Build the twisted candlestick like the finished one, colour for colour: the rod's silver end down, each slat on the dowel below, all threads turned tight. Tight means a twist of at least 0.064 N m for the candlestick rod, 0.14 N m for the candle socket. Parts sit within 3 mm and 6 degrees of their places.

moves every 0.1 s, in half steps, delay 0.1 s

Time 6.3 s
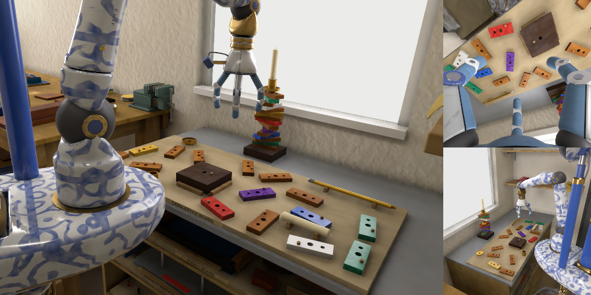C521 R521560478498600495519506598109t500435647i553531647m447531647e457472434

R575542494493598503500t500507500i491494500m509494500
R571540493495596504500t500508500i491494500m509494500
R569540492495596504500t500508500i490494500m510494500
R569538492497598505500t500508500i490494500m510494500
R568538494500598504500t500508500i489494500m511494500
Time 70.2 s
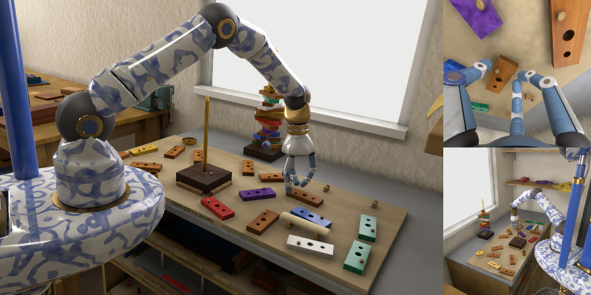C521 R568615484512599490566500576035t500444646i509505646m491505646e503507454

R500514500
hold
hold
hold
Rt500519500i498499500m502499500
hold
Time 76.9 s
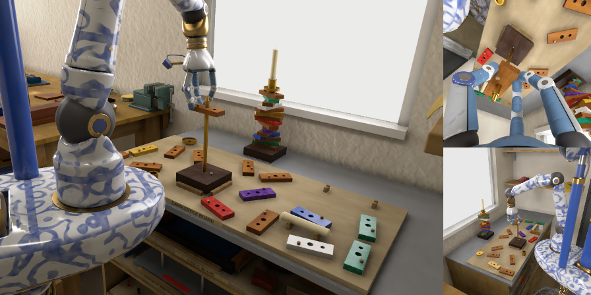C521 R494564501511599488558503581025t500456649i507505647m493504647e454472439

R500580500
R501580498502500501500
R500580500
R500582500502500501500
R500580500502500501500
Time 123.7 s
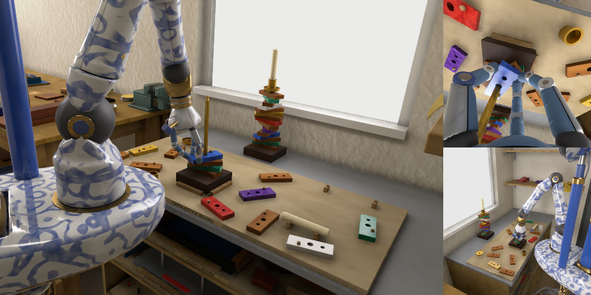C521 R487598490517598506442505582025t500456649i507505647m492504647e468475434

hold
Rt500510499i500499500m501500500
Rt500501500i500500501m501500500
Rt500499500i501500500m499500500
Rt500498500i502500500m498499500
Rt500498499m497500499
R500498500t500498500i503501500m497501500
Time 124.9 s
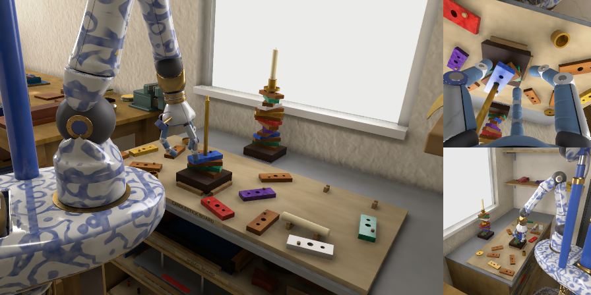C521 R482594488518598507442505581070t500443647i531518647m469517647e461473431

R400512540501488503500t500492500e511506526
R396522554500484504500t500498500m494504500e538516548
R395524556500482504500t500503500
R392524556502480504500t500504500
R394524557502478504500t500505500
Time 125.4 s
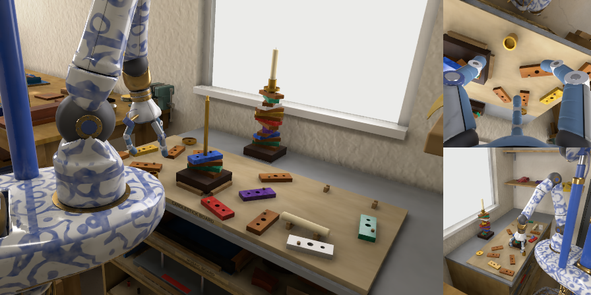C521 R452598501515598510430504572098t500436647i546526647m454527647e462475444

R395522556502478504500t500504500
R396522554502480504500t500505500
R393522555502480504500t500505500
R396522554502482504500t500505500
R406520549501484503500t500504500
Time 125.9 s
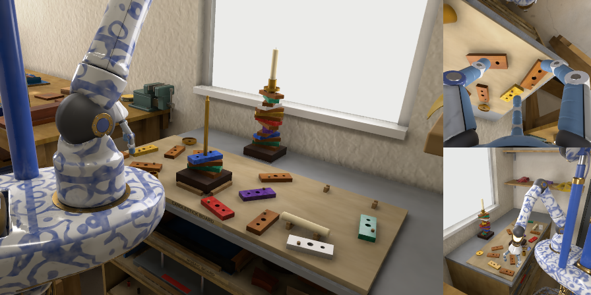C521 R426603514511599512419502559094t500442647i546526647m454527647e461483462

R420516543501488503500t500503500
R443512530501492503500
R466506519
R486502507
R496500502
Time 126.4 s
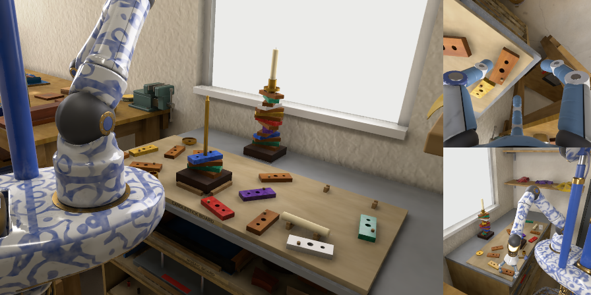C521 R410607522509599513415501552091t500446647i546527646m454527647e454492477

hold
hold
Rt500498500i491495500m509495500
Ri490494502m511494501
Ri494497503m506496503
Ri494497503m506496503
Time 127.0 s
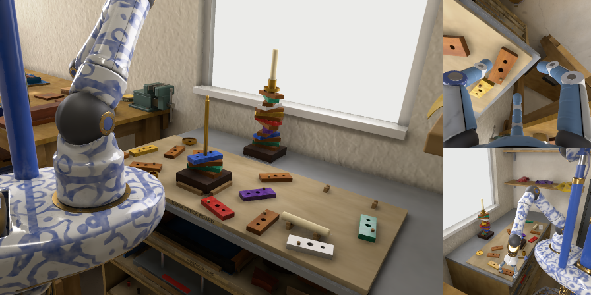C521 R410607522509599513415500552081t500444647i539522648m461523647e454492477

Ri494496503m506496503
Ri492495501m508495501
Ri491494500m510494500
Ri489494500m511494500
Ri490494499m511494499
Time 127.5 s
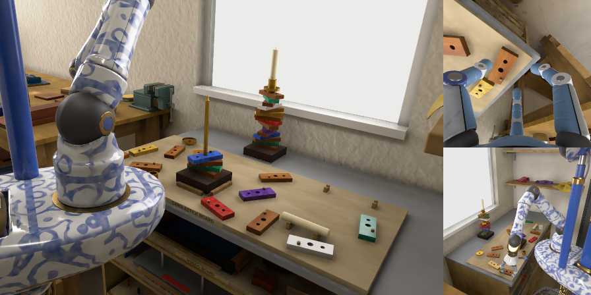C521 R410607522509599513415500552067t500444647i530517650m471517650e454492477

Ri490494499m511494499
Ri489494498m511494498
Ri489494498m511494497
R501502498i489494497m509494497
R501508498i493496498m506496498e506506506
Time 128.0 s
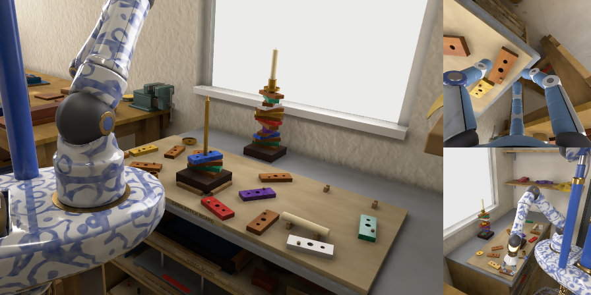C521 R410607522508599513415500552042t500444647i514508648m487508648e454492477

R500518496502498501500
R502534494
R503544492
R500540496
R501528498
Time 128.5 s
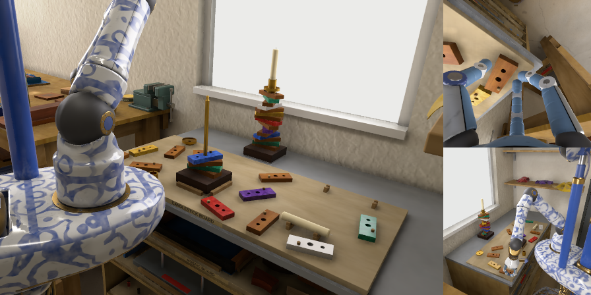C521 R410616521508599514414500552035t500444647i509505647m491505647e453496481

R501514498
hold
hold
hold
Rt500520500i498499500m502499500
hold
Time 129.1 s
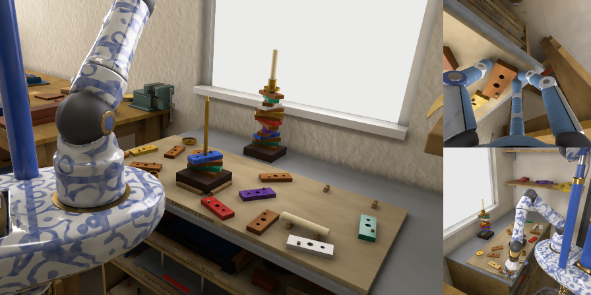C521 R410618521508599514414500552035t500445647i509505647m491505647e453496482

Rt500519500
Rt500520498i498497499m502498499
Rt500521496i498493498m503495498
R500500500i497490496m503492497
Ri497485494m504487495
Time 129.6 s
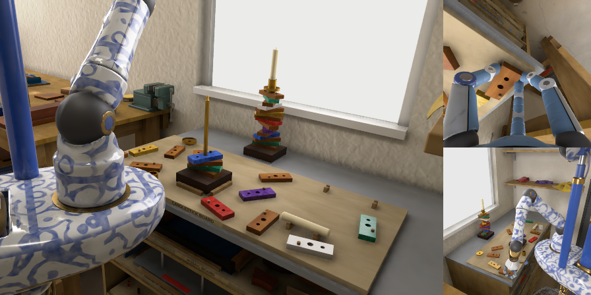C521 R411617521508599514414500552026t500460648i508509648m492509648e453496482

Ri495484493m505484494
Ri493483492m507483492
hold
hold
hold
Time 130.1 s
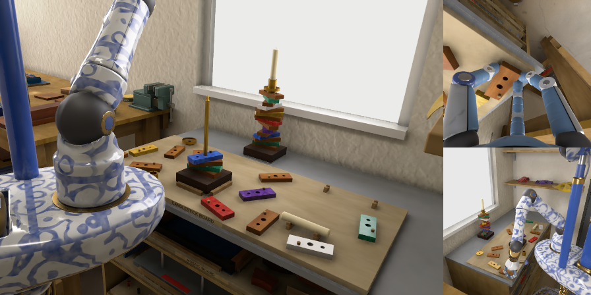C521 R410617521508599514414500552025t500458648i508506647m493506647e453496482

R500486500
R506470499500502500500
R520446494500512500500
R540428490500526500500
R564420482500546500500
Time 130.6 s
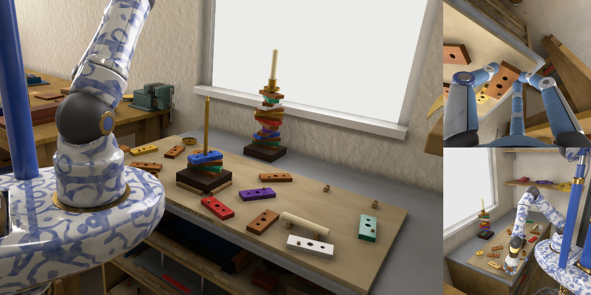C521 R413609520509599513418500557025t500457648i508506647m493505647e454492477

R585420479500564500500
R595422475500580500500e513450413
R595422475498588499500
R596420477498594499500
R596422477498598499500
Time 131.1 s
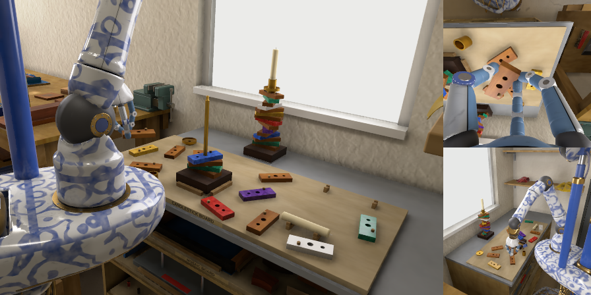C521 R437588514515599505470500596025t500457648i507506647m493505647e458478455

R596422477498600499500
R596422477498602499500
R595424478498604499500
R595424478497604498500
R596422477496604500500
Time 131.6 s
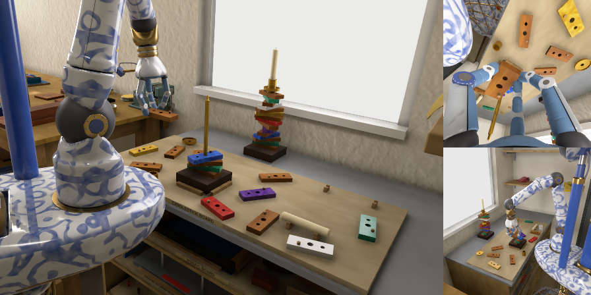C521 R464566507512599488566501575025t500457648i507506647m493505647e453472440

R599420476496604500500
R600422474497602501500
R600422474497598501500
R598422473496590500500
R598424473497584498500
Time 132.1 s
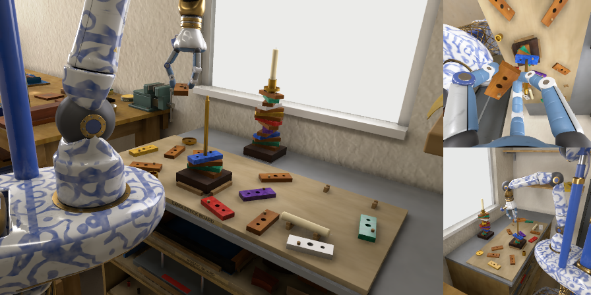C521 R487547502498598482600503502025t500457648i507506647m493505647e457473438

R592430476498572499500
R578440479497556501500
R557456485497538501500
R534474491498522499500
R518488495
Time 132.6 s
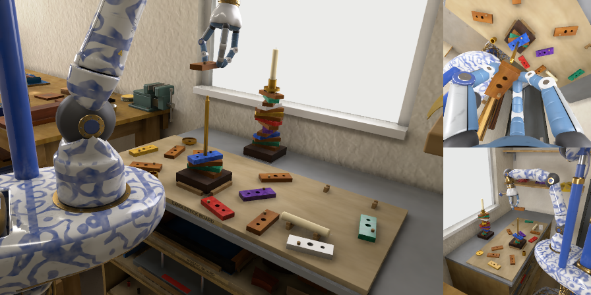C521 R507531497488598485587503451025t500457648i507506647m493505647e467476441

hold
hold
hold
R497510501
R499524502
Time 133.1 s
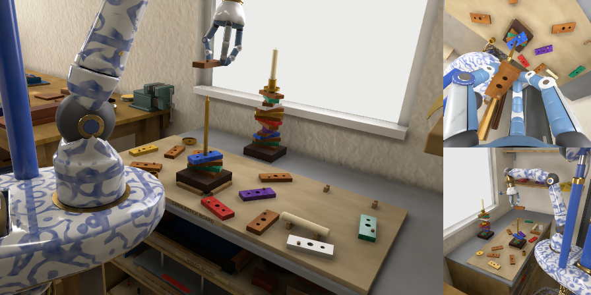C521 R507531497488598484587502450025t500457648i507506647m493505647e467476441

R500544500e507500493
R502562501502502501500e507502493
R502568501
R499564502
R500554500
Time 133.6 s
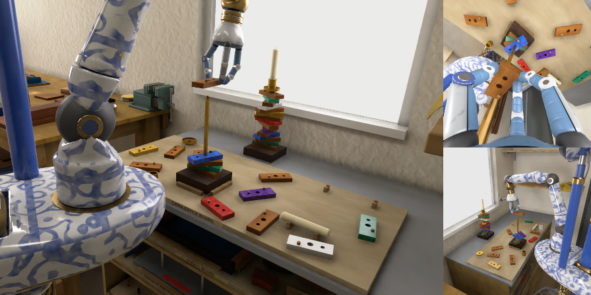C521 R507547497487598485586503450025t500457648i507506647m493505647e468477440

R501544498
R500530500
R500518500
hold
hold
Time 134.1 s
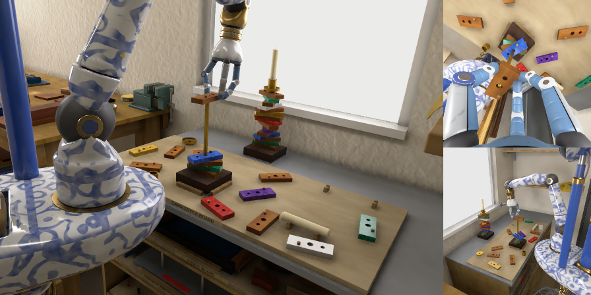C521 R507554497488598485586503450025t500457648i507506647m493505647e469477441

hold
R500508500504500500500
R498522499506498499500
R498542499506498499500
R500558500504500498500
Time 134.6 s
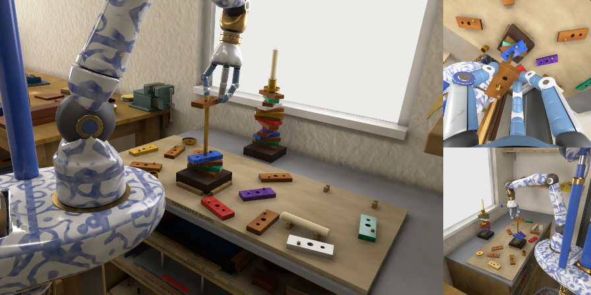C521 R507558497488599487587504451025t500457648i507506647m493505647e469477440

R502574501
R500582500
R500586500503500499500
R500584500504502498500
R500576500
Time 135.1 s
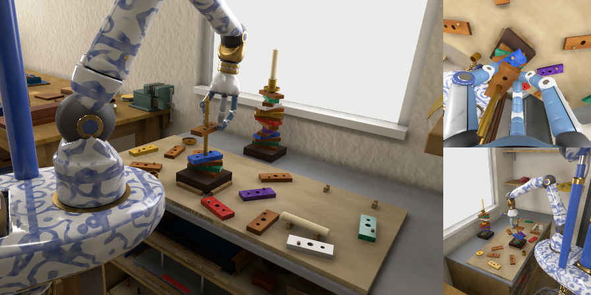C521 R507579497489599489587504450025t500457649i507506647m493505647e474479443

R500566500e528516511
R500548500
R500530500
R500520500
R500514500499500502500
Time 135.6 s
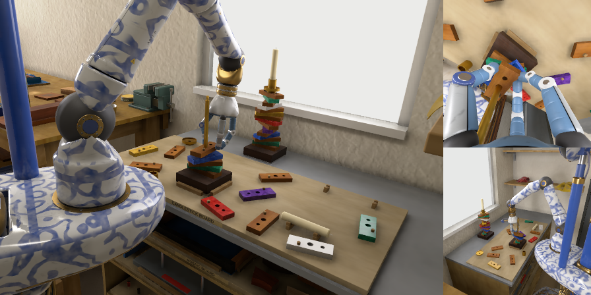C521 R507593497489599490586504450025t500457649i507505647m493505646e480483446

R502512501497502501500
R502510501497502501500
hold
hold
hold
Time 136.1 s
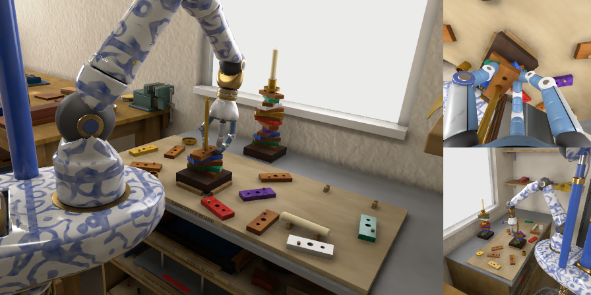C521 R507595497488599488586504449025t500457649i507505647m493505646e481485448

Rt500511498i500499500m500499500
Rt500501500i500500501m501500500
Rt500499500i501500500m499500500
Rt500498500i502499500
Rt500498499i503500499m498500499
R500498500t500498500i504501500m497501500
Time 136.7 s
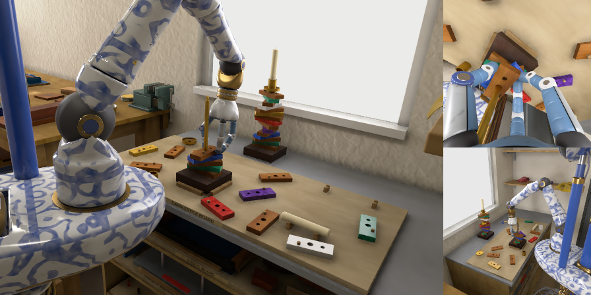C521 R507595497488599489586504449028t500455649i507507647m492506647e481485448

R504490505t500494499i514506500m487506500
R510480511t500490499i522512500m478511500
R525470516500504500500t500487499i527515500m472515500
R543464514500510500500t500486499i525514500m474515500
R564476482500526500500t500488499i519511500m480511500
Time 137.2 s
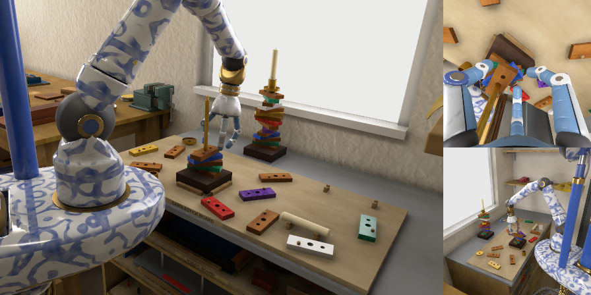C521 R511590500488599489585504447072t500442647i531519647m469518647e482485448

R581494445498540499500t500494500
R587516425498552499500t500499500i506503500
R582536425498558496500t500503500
R577550429498552496500t500504500e542526479
R575558432498546496500t500504500
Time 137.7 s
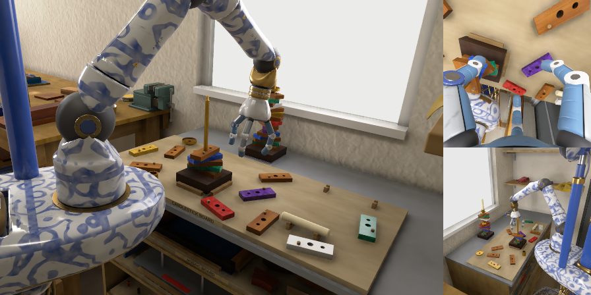C521 R532593485486599493555502417099t500435647i546527647m453526647e491490443

R567558441499534497500t500504500
R554552454499524497500t500505500
R535538468498514499500t500505500
R520522480498508499500t500505500
R508510491t500504500
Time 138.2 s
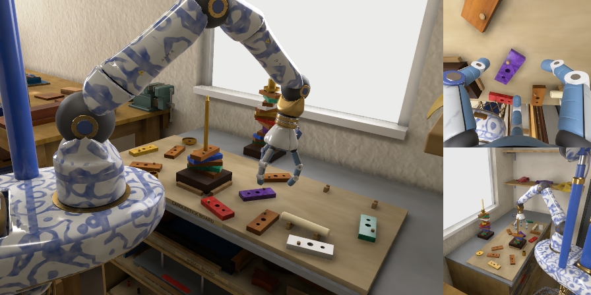C521 R547607473484599496533501406094t500442647i546527647m453526647e500497441

Rt500503500
R500500500
hold
Rt500498500i491495500m509495500
Ri490494501m511494501
Ri494496503m506497503
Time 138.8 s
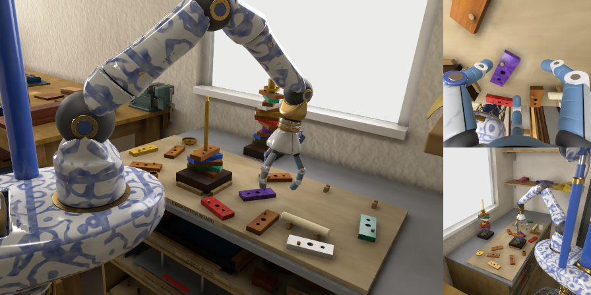C521 R547607472485599495532501405087t500445647i543525647m457524647e500497441

Ri494496503m506497503
Ri494496503m506497503
Ri492495502m508495502
Ri490495501m510495501
Ri489494499m511494499
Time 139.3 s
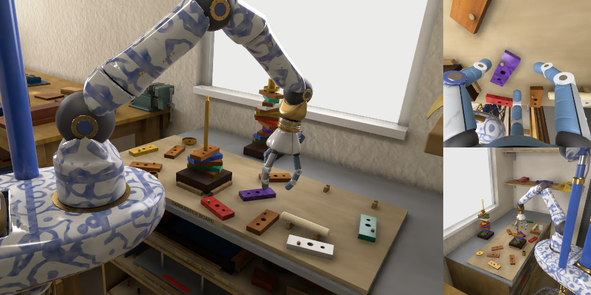C521 R547607472485599495532501405072t500444647i533519651m467519651e500497441

Ri488493499m512493499
Ri488493498m512493498
Ri489494498m511494498
Ri489494497m511493497
Ri491495497m509495497
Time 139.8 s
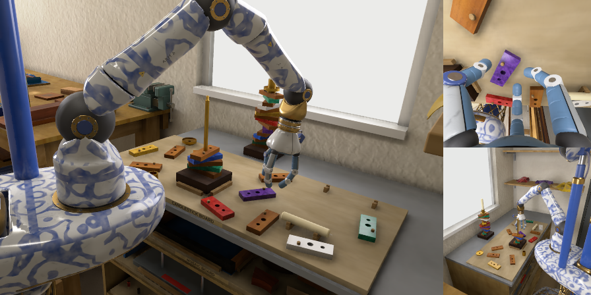C521 R547607472485599495532501405047t500444647i516509649m484510649e500497441

R500500500
R501508498m503498499
R501520498
R501534498
R502544497
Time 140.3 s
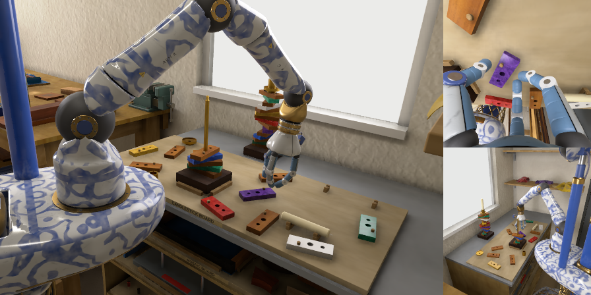C521 R548609472485599496532501405036t500444647i509505647m491505647e501498441

R502538497
R499528497
R498512499499502497500
R500504500
R500500500500500500500
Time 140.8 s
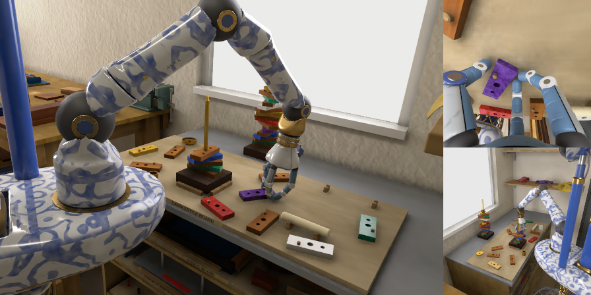C521 R548618471486599495532500405035t500444647i509505647m491505647e504502443

hold
hold
Rt500511500i498499500m502499500
Rt500520500
Rt500520500
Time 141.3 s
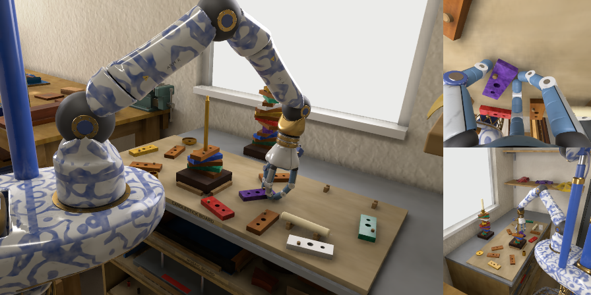C521 R548618471485599495532500405031t500449647i508505647m492505647e504502443

Rt500518499i499499500
Rt500520497i498496499m502497499
Rt500521496i498492498m502493498
Rt500519496i497487496m503489496
Ri496484495m503485494
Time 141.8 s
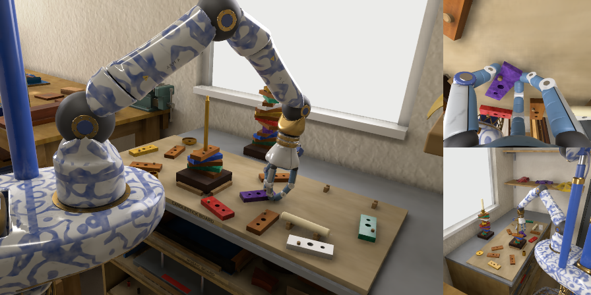C521 R548617471486599495532500405026t500460648i508509648m492509648e504502443

Ri494483493m505484493
R500500500i492482491m506483492
hold
hold
R500488500
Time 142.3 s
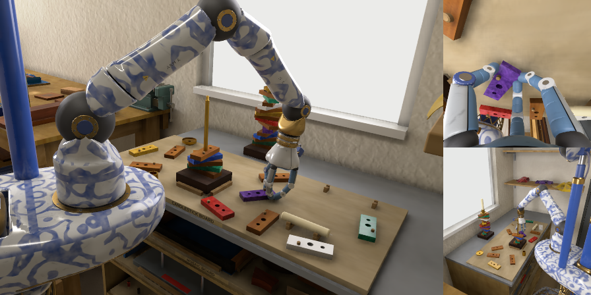C521 R548617471485599496532500405025t500457649i507506647m492505647e504502442

R499470502
R492442505500496500500
R485418509500490500500e467458485
R472400518500478500500
R465390525499468502500
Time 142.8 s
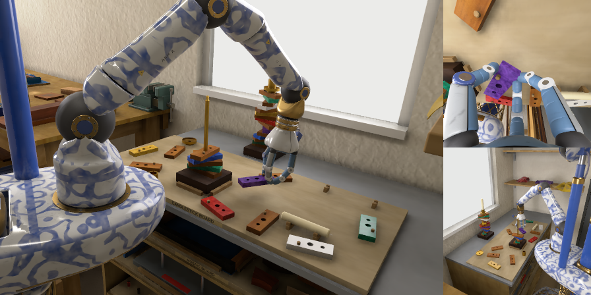C521 R545604473486599495537500407025t500457649i506505646m492505647e499496441

R460388529501462503500
R460388529501460503500
R458386528501456503500
R458386528498452503500
R456386531498450503500
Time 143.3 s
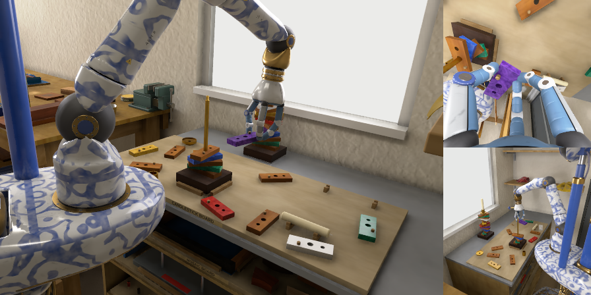C521 R535574479489599490568501427025t500457649i506505646m492505647e484483438

R450390537498450503500
R443398540499450502500
R438402544501452503500
R432408546500454504500
R430416550498458503500
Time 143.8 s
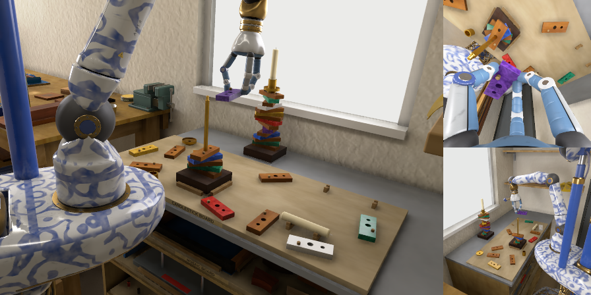C521 R520546489493599486593501464025t500457649i506505646m492505647e471477438

R431428548499466502500
R437442542499474502500
R456460531499482502500
R475478520499490502500
R487490508
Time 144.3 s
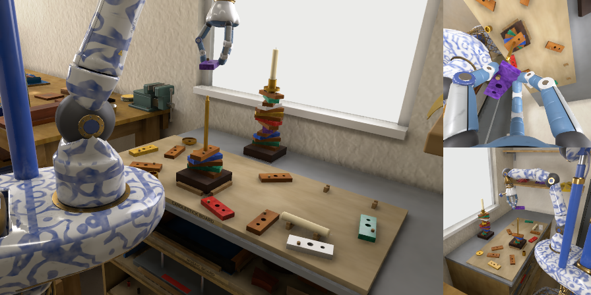C521 R505530500497598483599502490025t500457649i506505646m492505647e465475441

hold
hold
hold
R503512499
R503526499501500503500
R503546499500500504500e513504494
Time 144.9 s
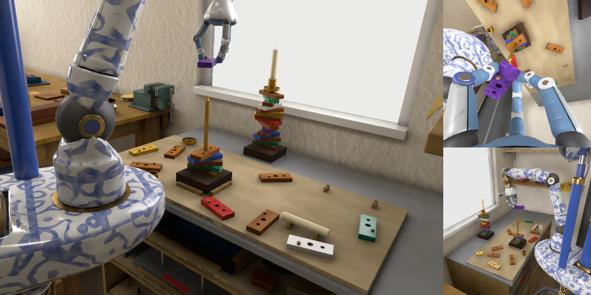C521 R504530500496598483600502490025t500457649i506505646m492505647e465476441

R503564499501498506500
R504572500
R502568501501500503500
R500558500
R500546500
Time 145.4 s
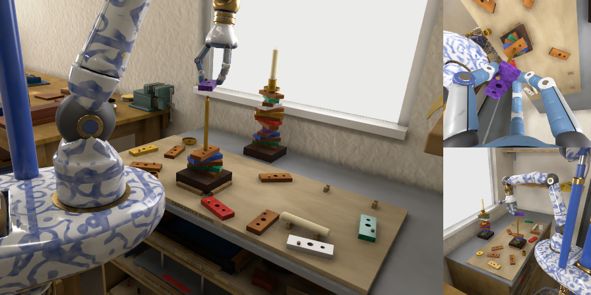C521 R505548500493598483599506491025t500457649i506505646m492505647e469477441

R500532500
R500520500
hold
hold
hold
